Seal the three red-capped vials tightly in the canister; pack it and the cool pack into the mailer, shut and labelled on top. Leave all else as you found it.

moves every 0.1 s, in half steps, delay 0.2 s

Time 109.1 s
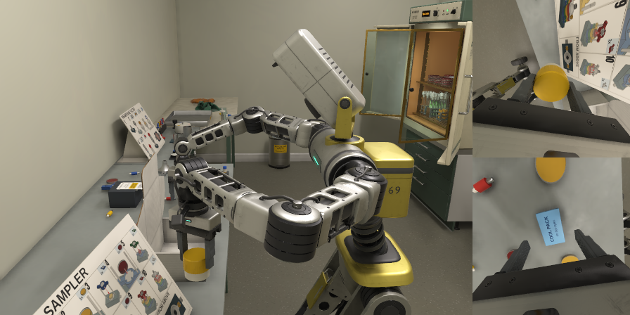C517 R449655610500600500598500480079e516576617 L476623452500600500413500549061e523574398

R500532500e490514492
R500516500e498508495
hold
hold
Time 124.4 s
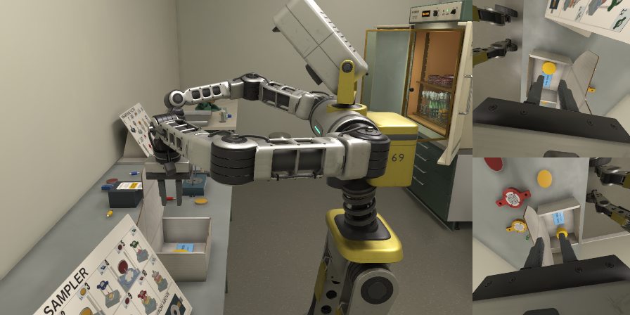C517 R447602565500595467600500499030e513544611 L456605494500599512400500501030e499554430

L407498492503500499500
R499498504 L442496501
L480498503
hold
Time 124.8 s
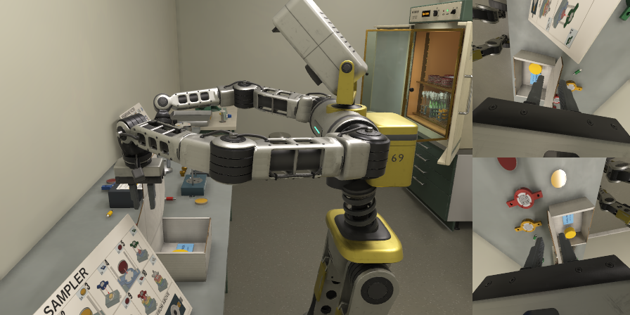C517 R437605570500593462600500499030e507549605 L438603486501598518400501501030e497554435

hold
L500500500
R500500500
hold
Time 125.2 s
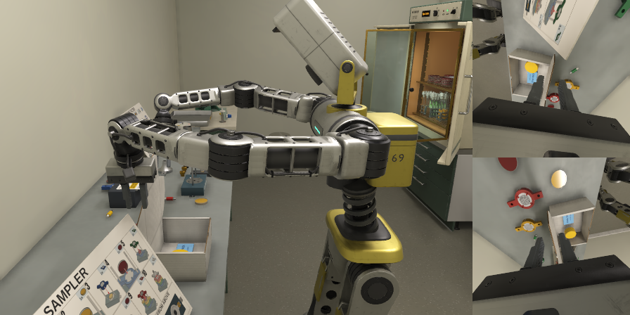C517 R437605571500593463600500499030e508549605 L436603487501598518400500501030e497554438

Le497520503
Le497532507
Le498536510
Le498542512
Le499556514
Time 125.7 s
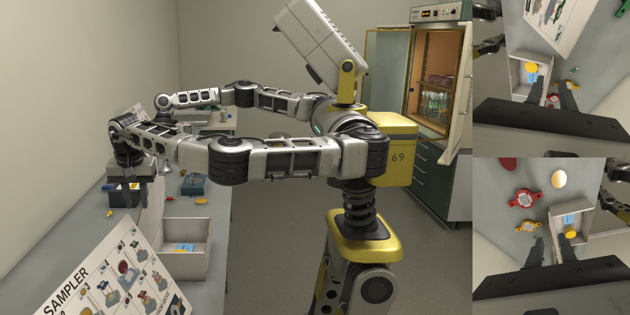C517 R437605571500593463600500499030e508549605 L436602486501598518400500501030e496557439

Le498544516
Le499534519
Le498532521
Le500530522
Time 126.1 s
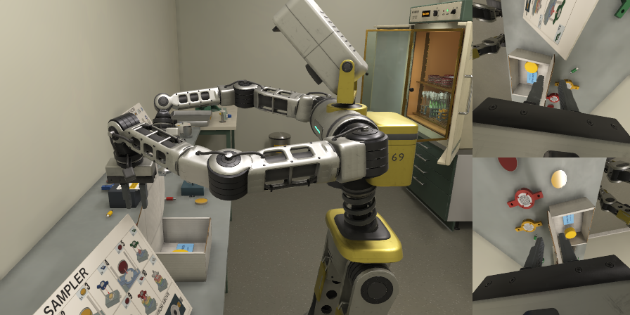C517 R437605571500593463600500499030e508549605 L436602486500598518400500501030e496565441

Le500528523
Le500522522
hold
hold
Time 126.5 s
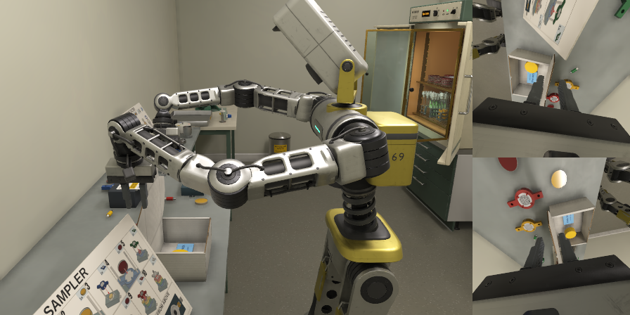C517 R437605571500593463600500499030e508549605 L436602486501598518400500501030e496572446

hold
hold
Re502518505
Re502530507
Re500532504
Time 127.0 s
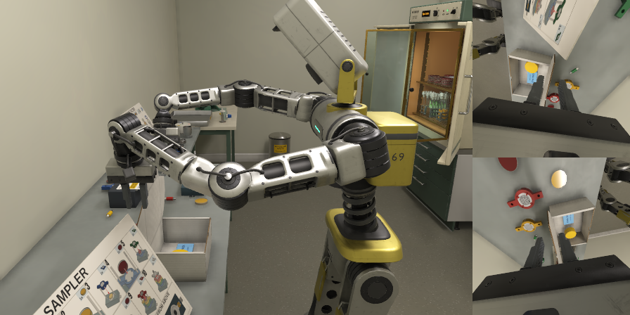C517 R437605571500593463600500499030e508549605 L436602486501598518400500501030e497573447

Re499530502
Re499532502
Re498530499 Le498496499
Re499530497 Le499498497
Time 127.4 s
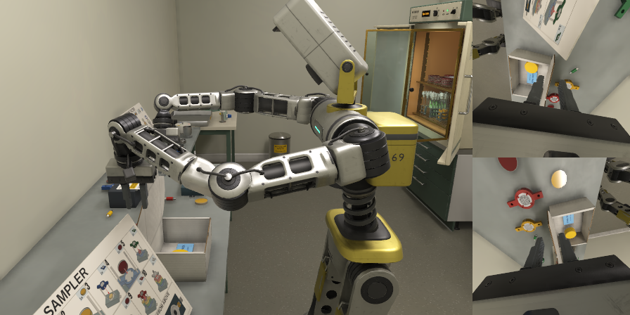C517 R437605571500593463600500499030e507555606 L436603486500598518400500501030e497574447

R498500499e498532493
Re497530490
Re499530491
Re499528491
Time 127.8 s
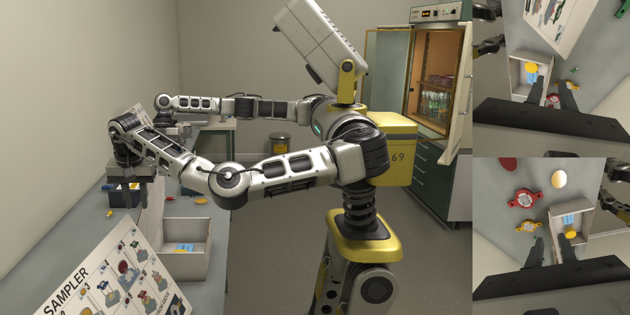C517 R437605571500593463600500499030e507562605 L436602486500598518400500501030e496573446

hold
hold
hold
R500510496 L499512502
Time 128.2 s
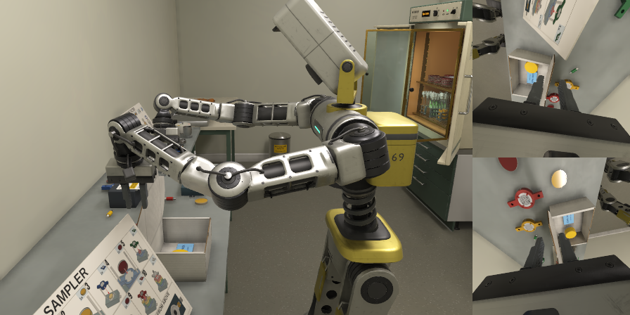C517 R437605571500593463600500499030e507567604 L436602486500598518400500501030e496573446

R499520491 L500522504
R500526489 L500528504
R500526489 L500526504
R502526490 L500528506
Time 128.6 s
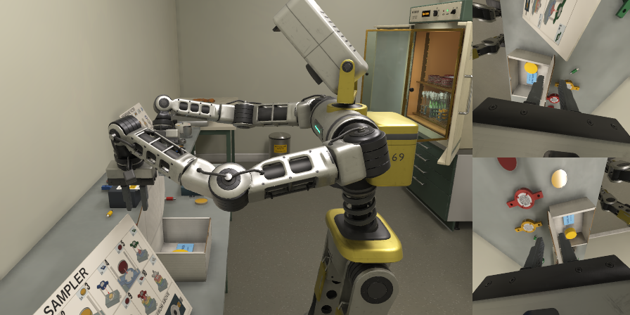C517 R437607570500593463600500499030e507568603 L436605487501598518400500501030e497574447

R500526489 L500528506
R499526491 L500528504
R500526489 L500528504
R500526489 L500528504
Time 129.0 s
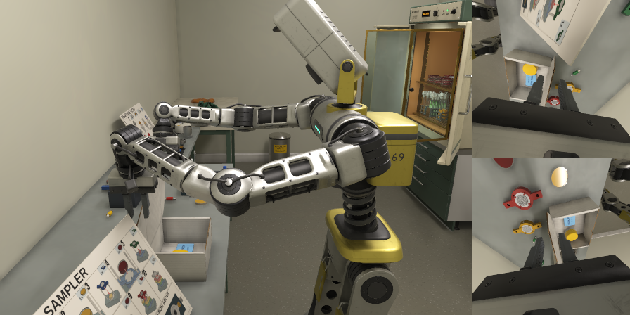C517 R437612567500593463600500499030e507571603 L436611488501598518400500501030e497577447

R500524489 L499524504
R500514494 L499516502
hold
R500500500
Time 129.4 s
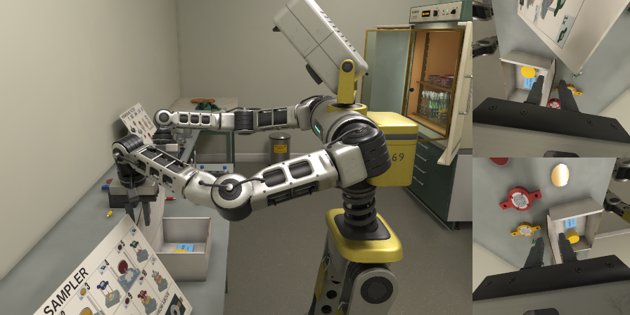C517 R437618565500593463600500499030e507574602 L436617489500598518400500501030e498580447

R500500500500502500470 L500498500500500500470
hold
R500500500500500500500
hold
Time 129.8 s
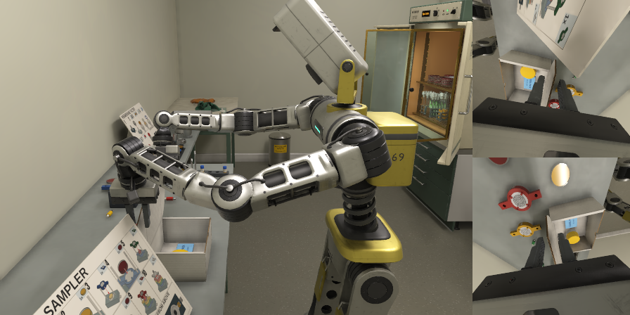C517 R437619565499593463600500499013e507574602 L436617489500598518400500501012e498580448

hold
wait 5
R509500499500518500500 L509500504498480499500
R516500498500538500500 L518500505498460499500
R521500495499546502500 L523500507498454499500
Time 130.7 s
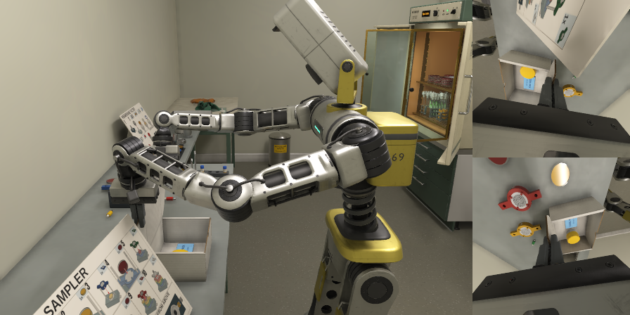C517 R437619565500593463600500499002e507574602 L436617489500598518400500501002e498580447

R519500495500546500500 L521500506500454500500
R518500492500546500500 L521500508501452498500
R517500489500546500500 L520500510501452498500
R517500489500546500500 L519500512500452500500
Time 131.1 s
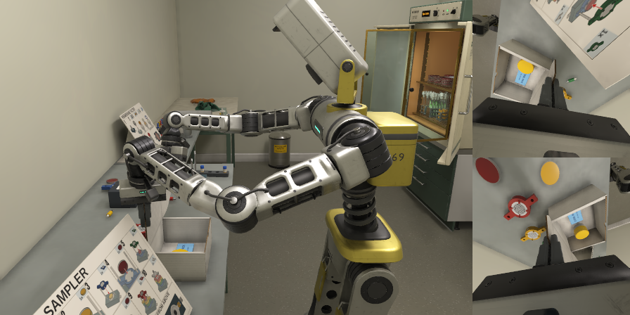C517 R440619564488593465595500468002e513577610 L440617490494598517405499470002e501586444

R516500487500546500500 L518500514502452501500
R516500487500546500500 L516498515504454501500
R514500486500546500500 L515498517505454504500
R512500485499548497500 L512498518506454507500
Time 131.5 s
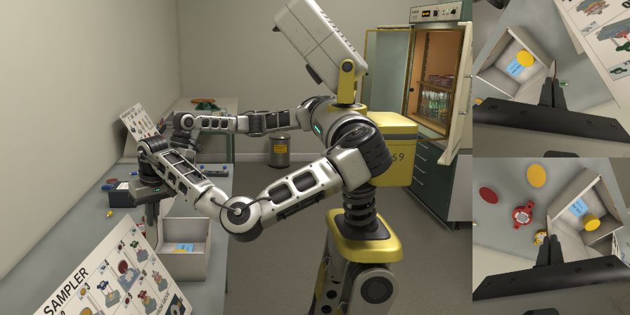C517 R444619562476593471578500438002e518579615 L444617492488598514421499439002e503591443

R513502484499548497500e495498496 L512498520508454507500
R511502483499546497500 L509500521509454510500
R509502482500546496500 L507498520508454514500
R507502481500546496500 L505498519508454514500
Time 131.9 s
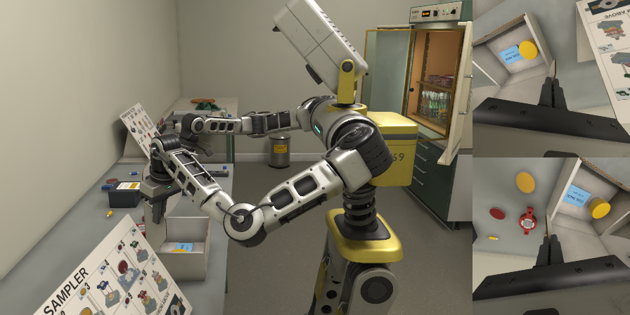C517 R447618559467592481552501415002e519580616 L447617495481598511447499415002e505596445

R508502479500546496500 L505498519506456513500
R505502481500546496500 L503498520503456514500
R505502481499544497500 L503500520502456516500
R509504482499538504500 L506502517504462519500
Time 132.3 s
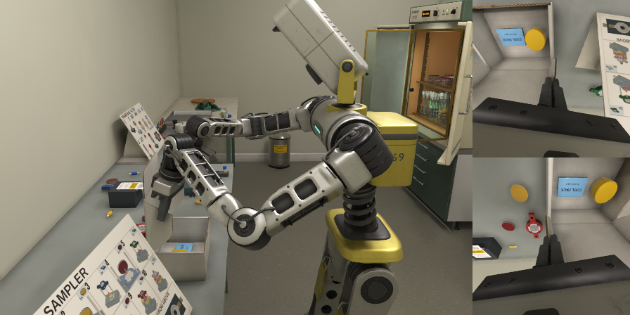C517 R448618555462592493520501402002e516581612 L448617499471596506478500402002e507600450

R514508486498532510500 L511506515502470522500
R520512493498518516500 L518512509502482529500
R525516497500506523500 L523516502500494534500
R526518499501500526500 L526518499499500536500
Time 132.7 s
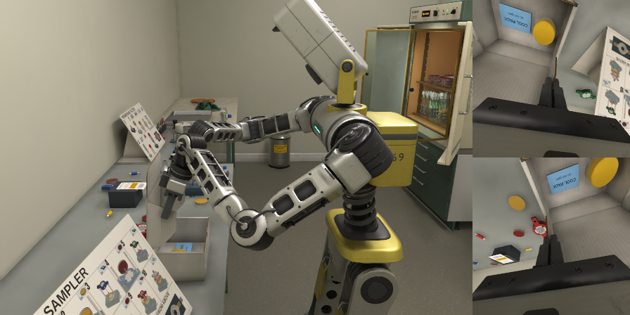C517 R450619552456590504491499400002e514584608 L450618502460592498507501400002e510603454

R524520499501500526500 L526520499500500534500
R524522499501500526500e527516519 L524522499500500532500
R523522500501500526500 L522524500500500532500
R522522500503500527500 L522524500500500534500
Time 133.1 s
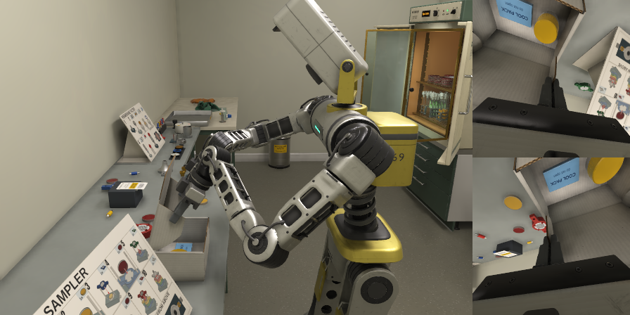C517 R455623551438578505489497401002e521589613 L455621503440580497510503401002e517612448

R518524498503500527500 L520526499500500534500
R517526500501500526500 L517528500500500532500
R517526500501500526500 L517528500500500532500
R513526499500500528500 L517528500500500534500
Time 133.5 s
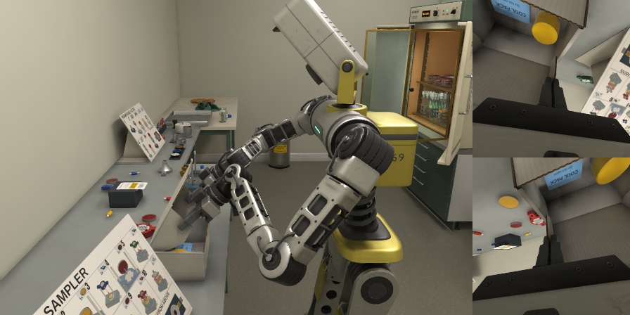C517 R459627551423564505489495401002e527594616 L459626503425566497509505401002e526618441

R511526500502500529500 L515530499500500534500
R511528500503500527500 L513530501500500532500
R511526500501502524500e516522491 L511528500499500530500
R507516498501502515500 L506518500499500519500
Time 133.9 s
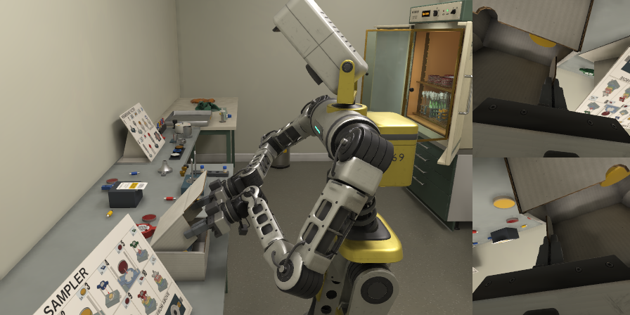C517 R463634551410542505491492401002e534600617 L463632503410544497507508401002e534622437

R503506499 L502508501499500508500
L500500500
hold
R500498500501500498520
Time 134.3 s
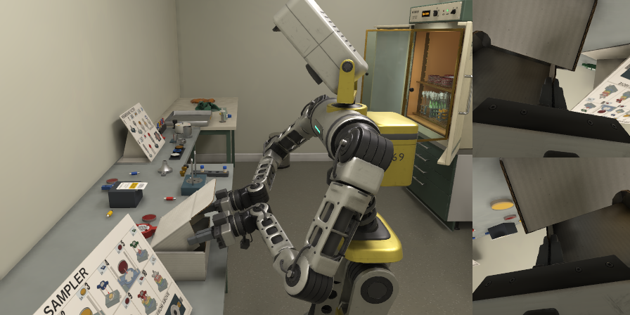C517 R464637551405530505492491401002e537604615 L465636503405532497506509401002e538623435

hold
hold
L498500499
R503498499
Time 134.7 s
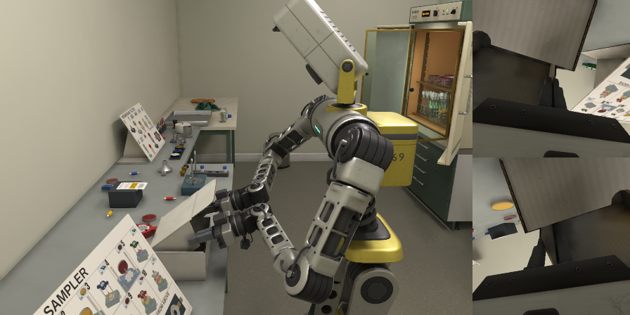C517 R464637551405531505492491401022e537604615 L465636503405531497506508400002e538623435

R524492499
R548484497 L498500499501500503500
R559480497
R557482503505498498500
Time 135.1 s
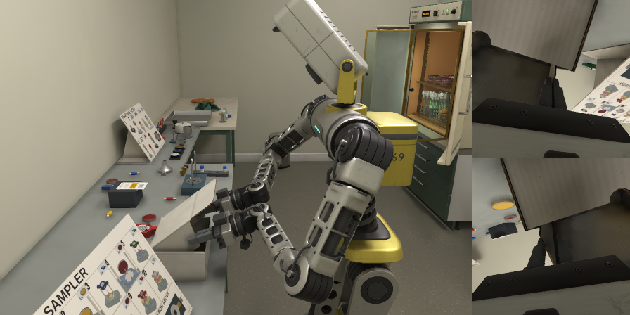C517 R466637551405531505492491401022e538604616 L465637503405532497506508400002e538623435

R534486535527490491500e513464537
R508488568549482485500e512430558 L500498500
R490492586561476481500e518412565
R484494586562472479540
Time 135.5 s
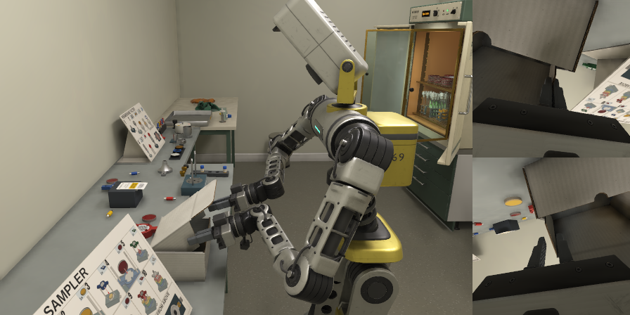C517 R477633553406533505495500400022e542601621 L465637503405531497506508401002e538623435

R476492574562470479540
R466492560562470479540
R456492543559468480525
R447490531557464479500
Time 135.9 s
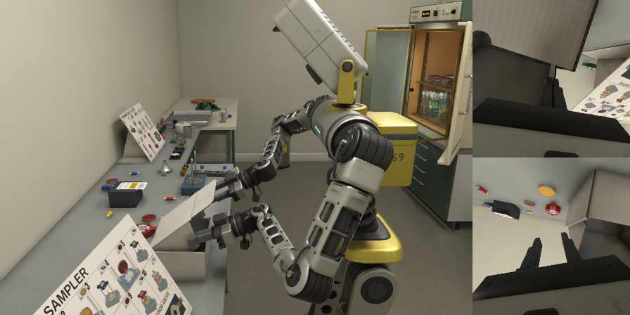C517 R474631571411545504518543411055e546583633 L465636503405531497506508401002e538623435

R443488525557462479500
R445488521557460481500
R447488514555458480500
R450488508555456480500e461468489
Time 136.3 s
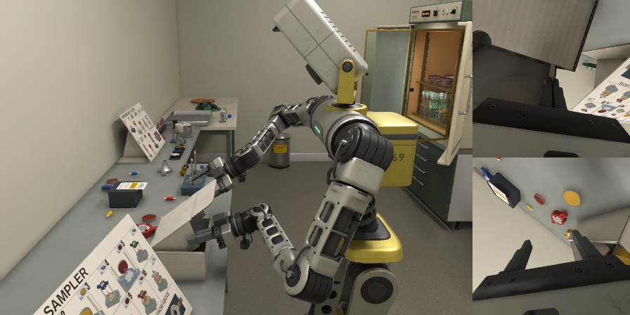C517 R463629579418556503546570445080e545575635 L465636503405531497506508401002e538623435

R451486500553454480500
R453482495551452479500
R458482488548450480500
R460482482548450482500
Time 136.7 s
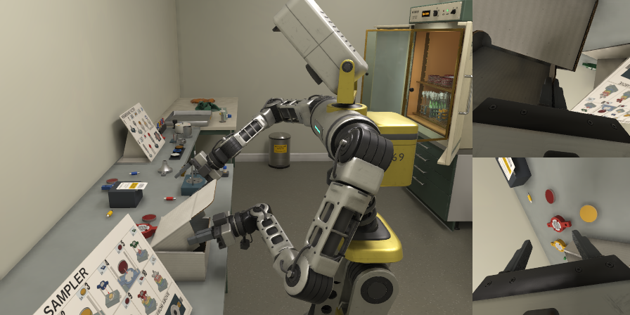C517 R453627581424565503565575487080e537568632 L465636503405531497506508401002e538623435

R461488472546448481500
R465494457544446481500
R471506431541446482500
R479518406539446483500
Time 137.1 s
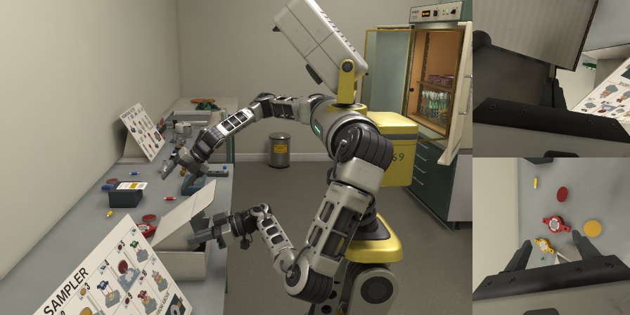C517 R442623577435576501569558544080e526562626 L465636503405531497506508401002e538623435

R484524393536446484500e424488415
R487526390534448483500e430490409
R487524390532446484500e438498401
R487526390530446484500e448502396
